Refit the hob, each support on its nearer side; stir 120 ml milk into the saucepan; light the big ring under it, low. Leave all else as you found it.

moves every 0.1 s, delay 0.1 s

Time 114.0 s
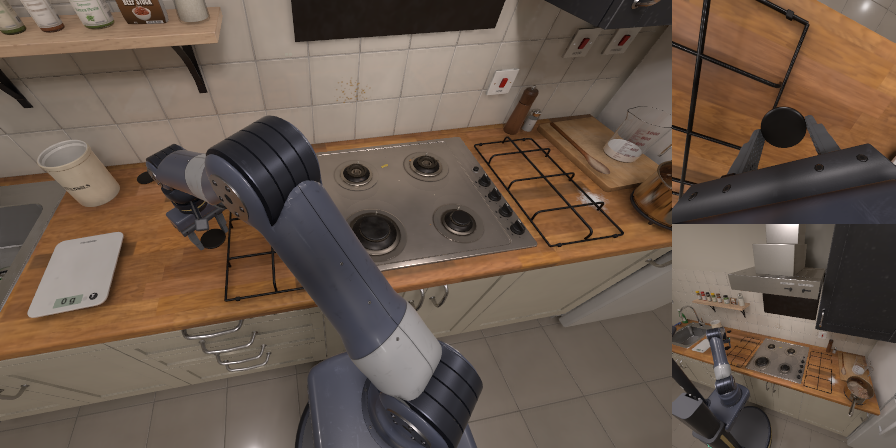C551 R427648363500600500432500427061e485551315 E490552

R543496545500514500500
R542497544500513500500
R542497544501513500500
R543497545501513500500
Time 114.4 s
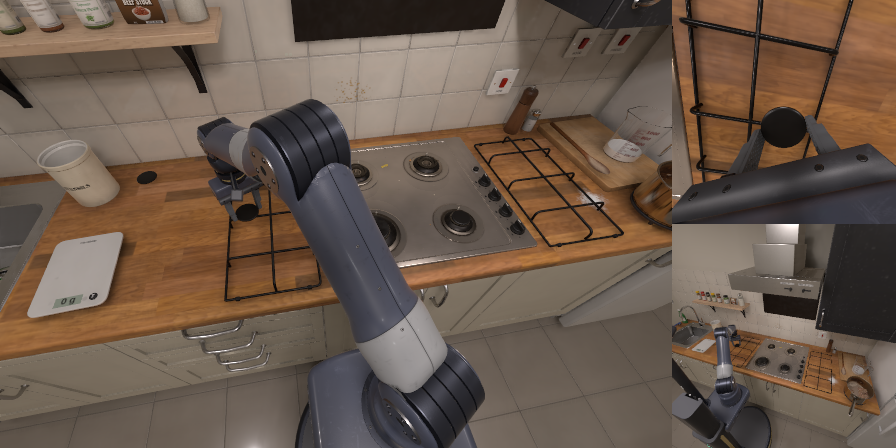C551 R446647384500600500418500443061e493553324 E490552

R542498543500513500500
R542499543500513500500
R543498545501513499500
R543498545501513499500
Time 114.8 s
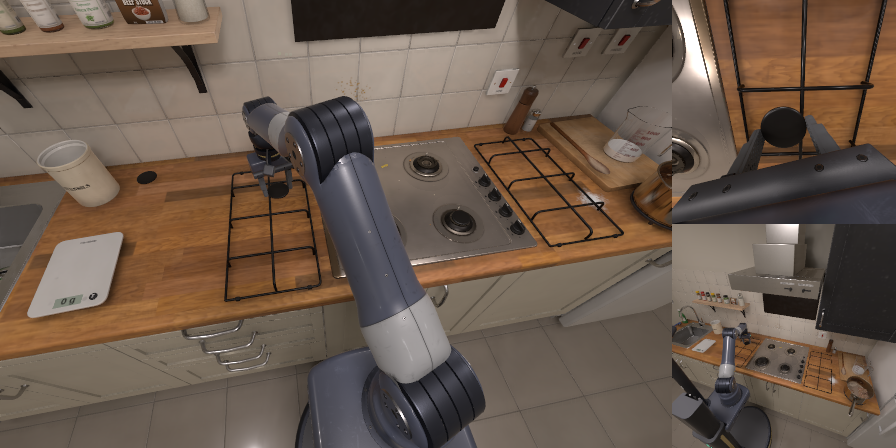C551 R461646401500600500409500458061e499557332 E490552

R542498543500513500500
R542499543500513500500
R539499540501512500500
R536499537501511500500
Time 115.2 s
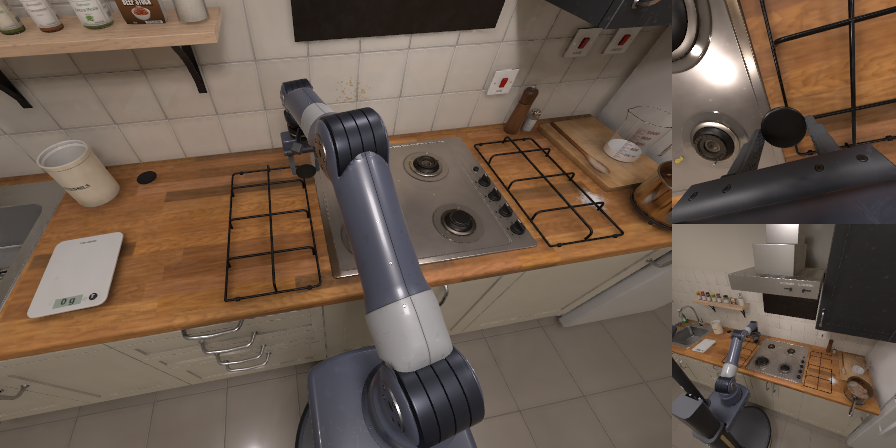C551 R479646421500600500403500477061e507568344 E490552

R526499526501508500500
R518499517501506500500
R509498508
hold
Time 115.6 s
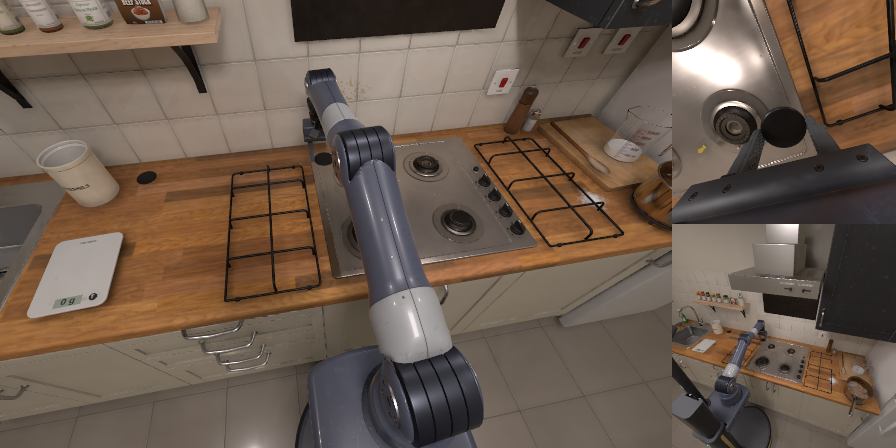C551 R492646434500600501400500491061e512581352 E490552

hold
hold
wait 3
R500499499
hold
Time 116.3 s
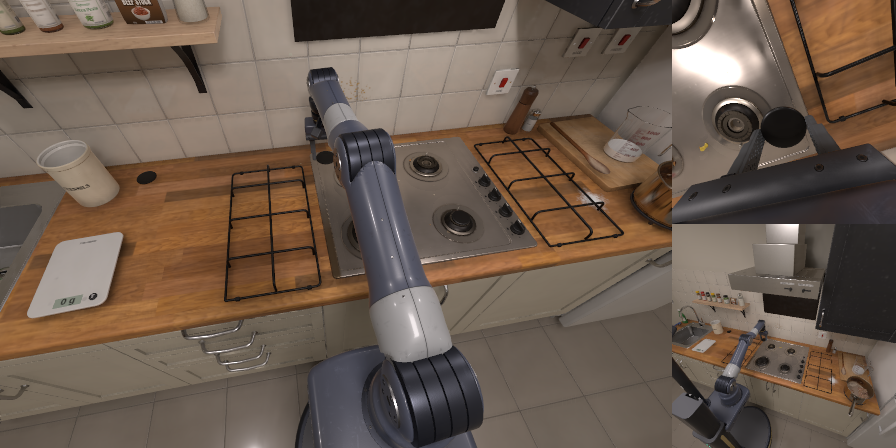C551 R492646434500600501400501491061e512581352 E490552

hold
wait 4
R509501499
R518504500
R527508502
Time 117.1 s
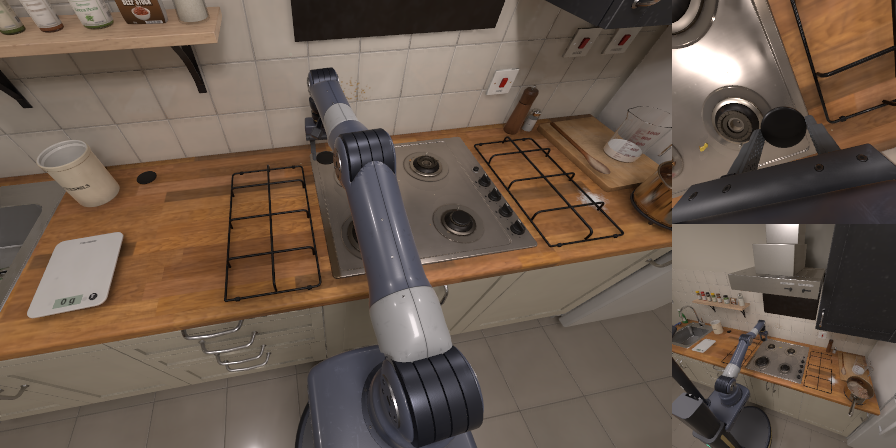C551 R494646434501600501400501490061e514580352 E490552

R533510503
R538511503
R538511503
R530511502
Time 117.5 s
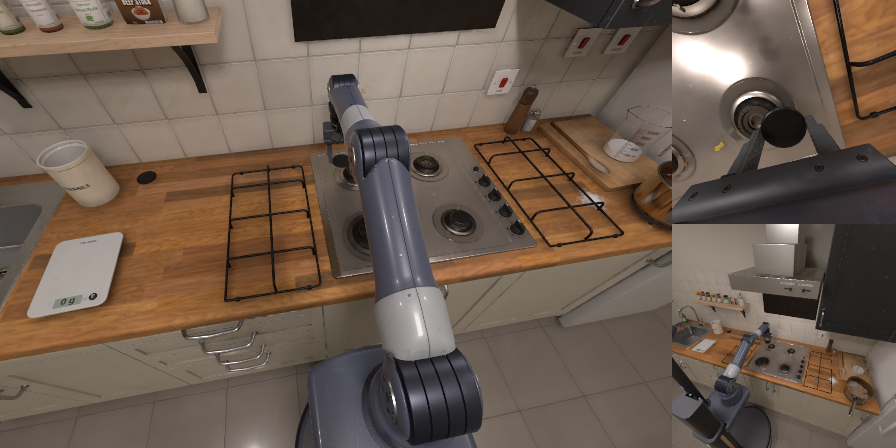C551 R509651436500600501400500491061e522579353 E490552

R520510501
R511511500
R505512499
R502507499
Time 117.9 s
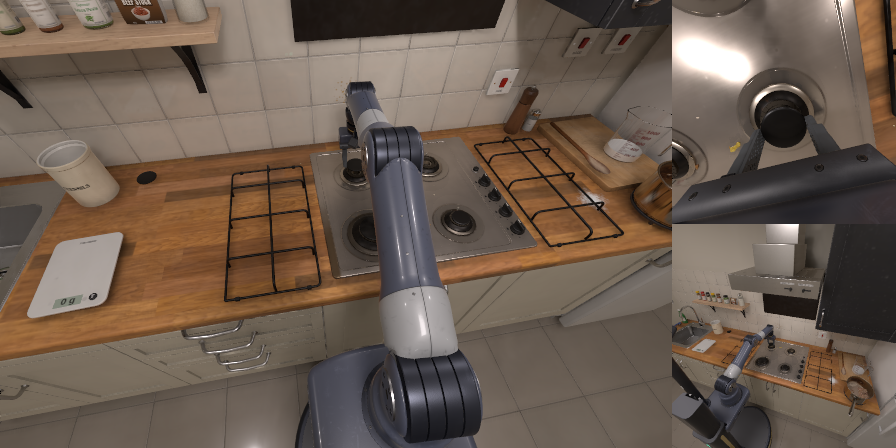C551 R516657437500600501400500490061e524581354 E490552

hold
hold
hold
R500502499
R500505499
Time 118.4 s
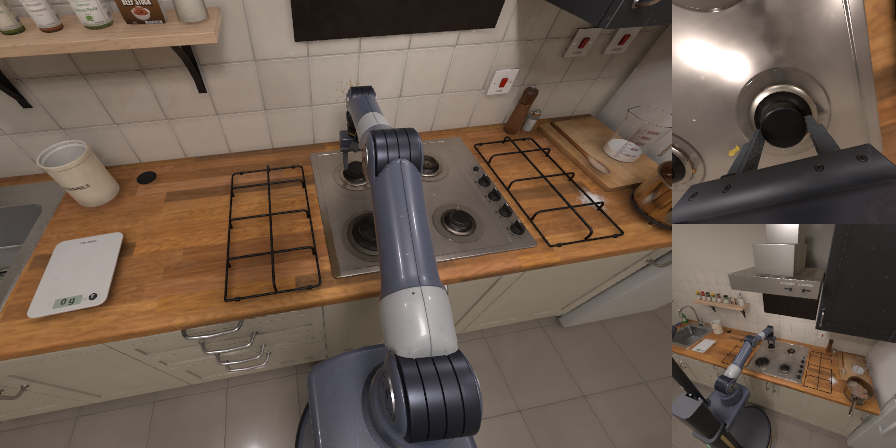C551 R517658437500600501400500490061e524581354 E490552

hold
R500500499
hold
hold
R500499499500500500515
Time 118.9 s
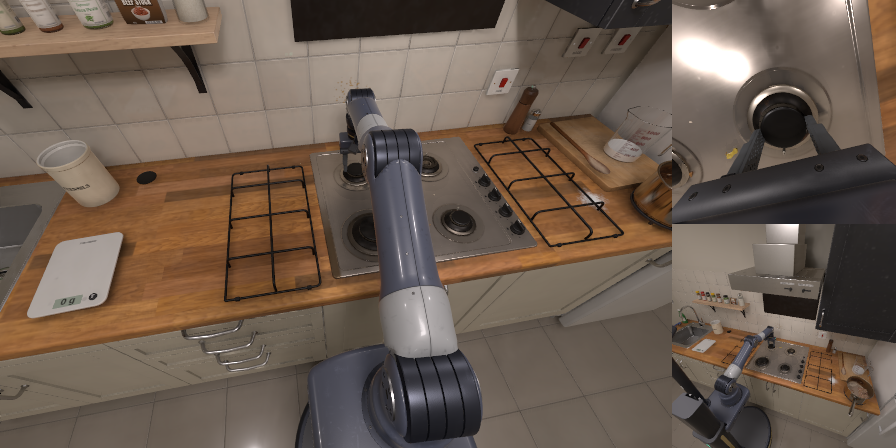C551 R516660437500600501400500490061e524582355 E490552

hold
R501499499
hold
hold
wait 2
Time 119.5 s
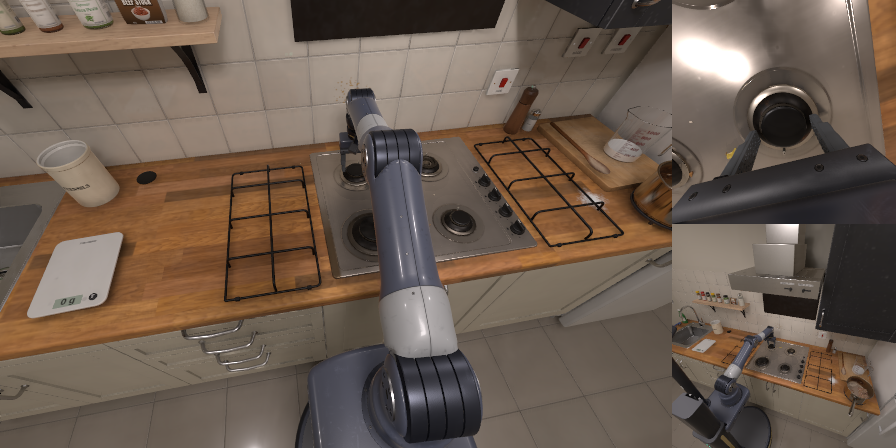C551 R517660437500600501400500490076e524582355 E490552

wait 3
R499489498500500500460
R495479495500500500460
R481479485500499500460
R465485474500498500468
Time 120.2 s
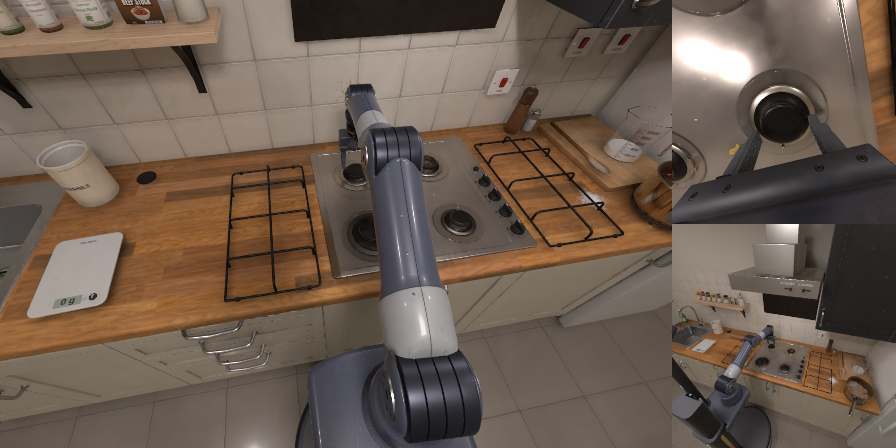C551 R515654435500600501400501490060e523576352 E490552

R455488468500498500500
R452490465
R452491464499498500500
R451491464
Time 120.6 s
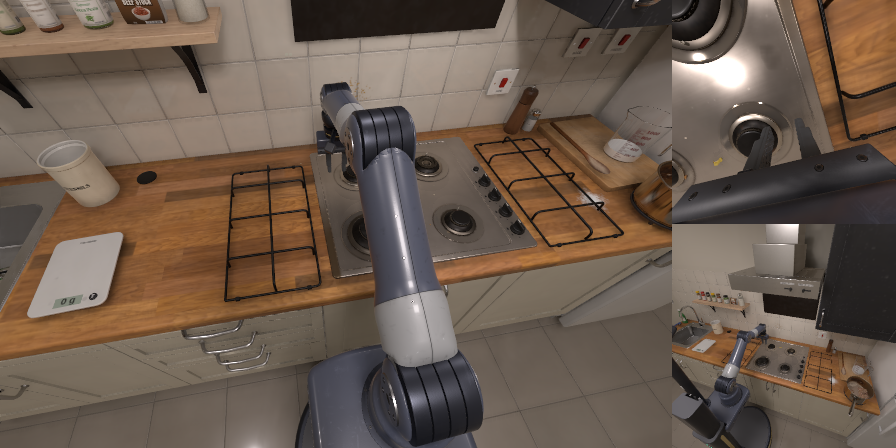C551 R498650423501600501401501488032e515565345 E490552

R451492465500498501500
R452492465500498501500
R452491463500498501500
R452492464500498500500
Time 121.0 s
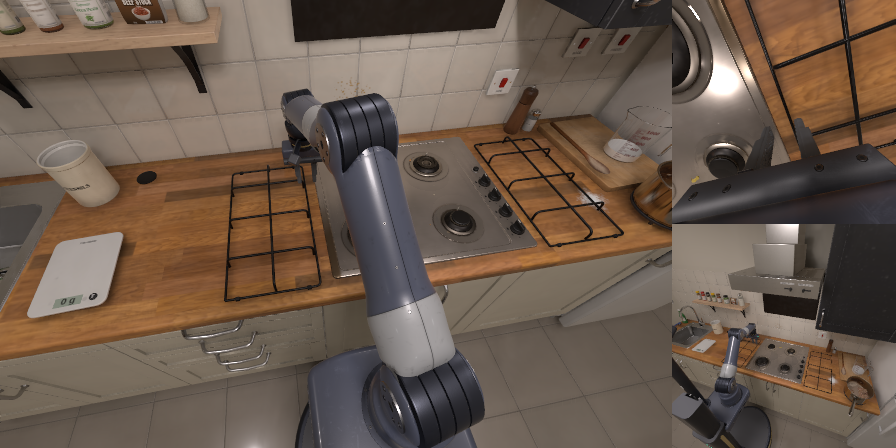C551 R473646406500600501401500485032e503555333 E490552

R456493467499498500500
R461493471499498501500
R471494478
R482496485500499500500
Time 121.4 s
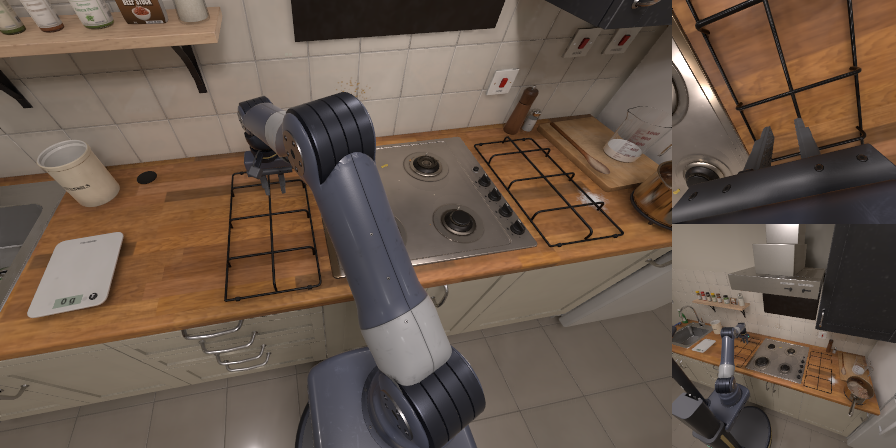C551 R455644392500600500402500482032e496553326 E490552

R491498492
hold
hold
hold
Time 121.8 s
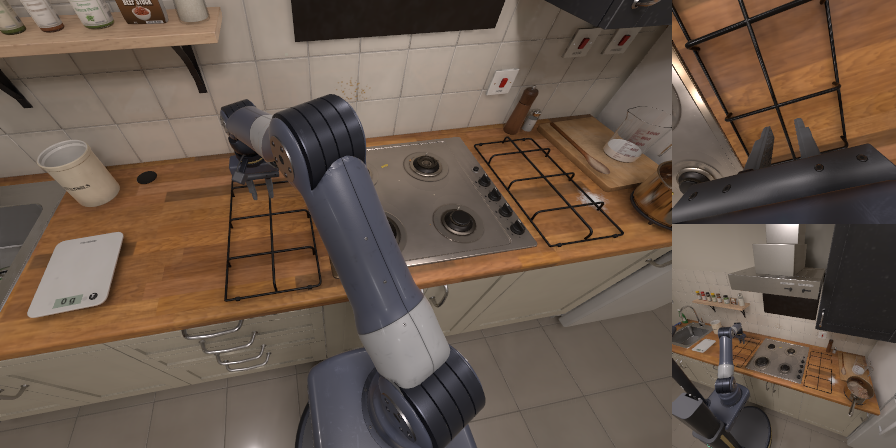C551 R451643390500600500402501481032e495553325 E490552

hold
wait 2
R502499500
hold
R502499499
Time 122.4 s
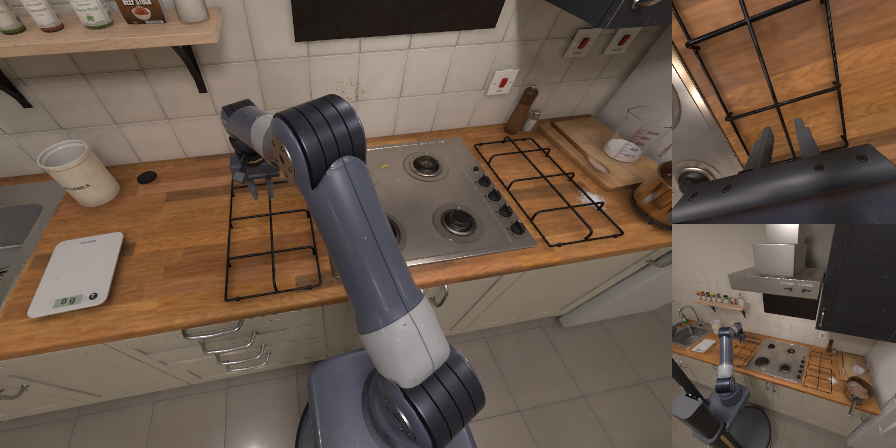C551 R451643390500600500402500481032e495553326 E490552

hold
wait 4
R503507499
R504516499
R505522499
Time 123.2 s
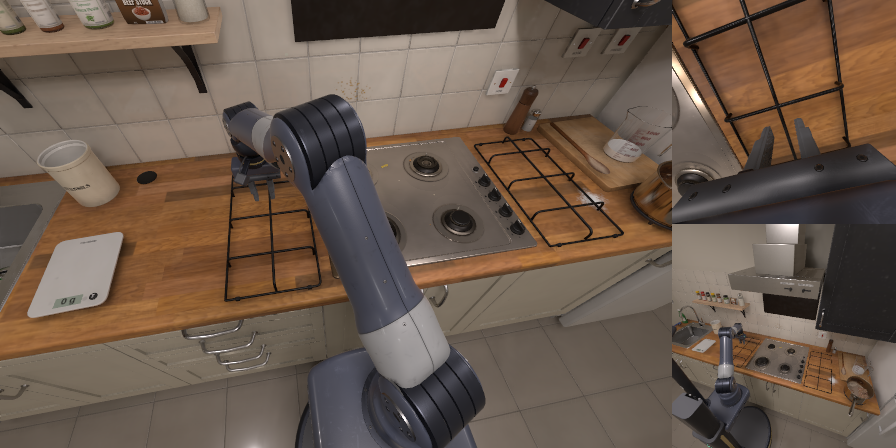C551 R452647390500600500402500481032e495554326 E490552

R505524499
R503522499
R502518499
R502516499
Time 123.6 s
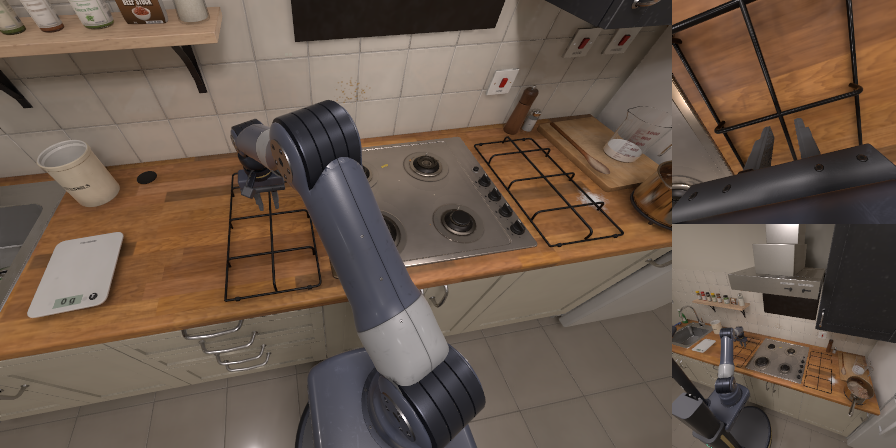C551 R453656390500600500402500481032e494556328 E490552

R501512500
R501507499
hold
hold
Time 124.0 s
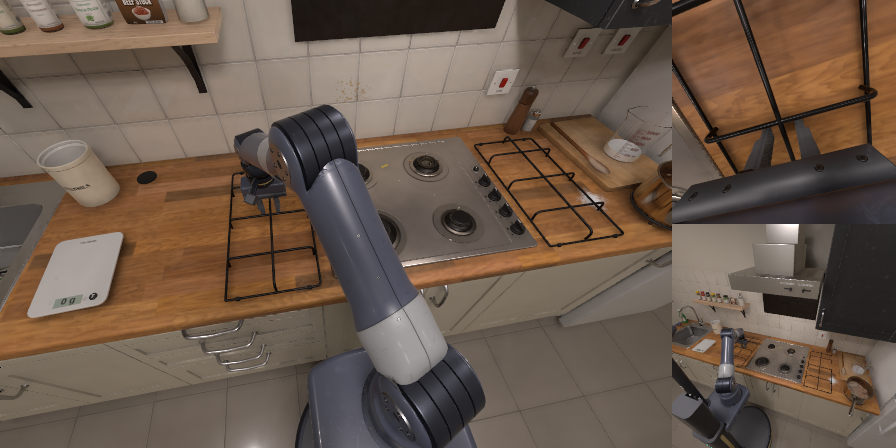C551 R453661390500600500402500481032e493558330 E490552

R501499499500500501468
hold
R501499500500500500500
hold
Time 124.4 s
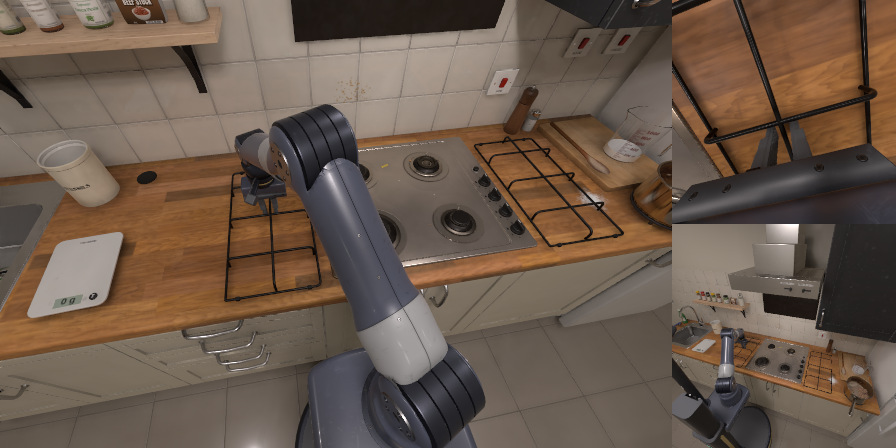C551 R453661390500600500402500481011e493558330 E490552

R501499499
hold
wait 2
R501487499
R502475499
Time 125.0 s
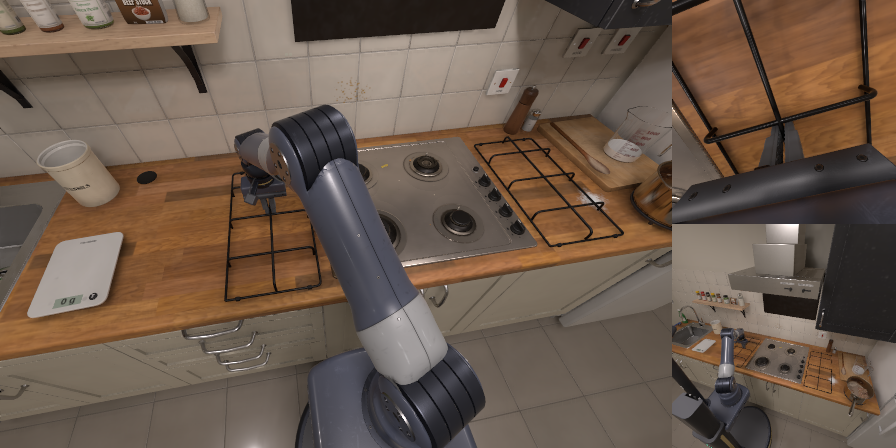C551 R453659390500600500402500481006e493558329 E490552

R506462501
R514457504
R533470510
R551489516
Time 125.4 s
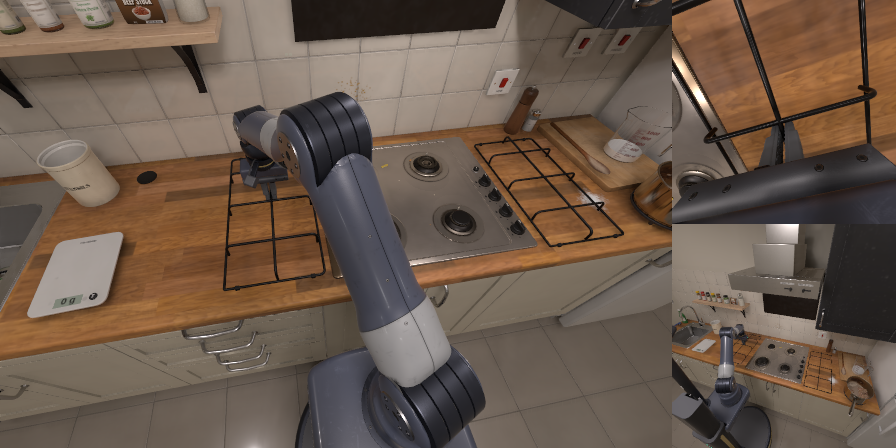C551 R460645392500600500402500481007e500551327 E490552

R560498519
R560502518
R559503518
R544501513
